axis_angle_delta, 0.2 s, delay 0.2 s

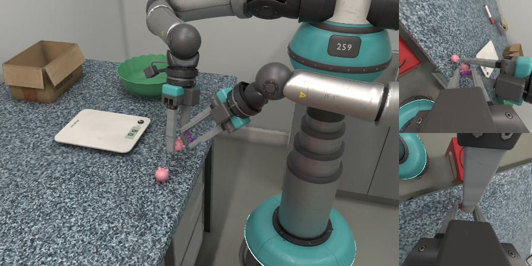R 275 -329 851, 28 -1 -96, 90 -34 27, 33. L 280 -295 883, -4 -72 -69, -41 -61 67, 27. Camera 932 -99 1350, -80 -22 -56, -26 97 0

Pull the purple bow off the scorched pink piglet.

right position: 0.0 0.0 0.0; gripper: 0.0
left position: 0.1 1.4 1.4; rotation: -0.12 0.98 0.15 0.1; gripper: 0.0
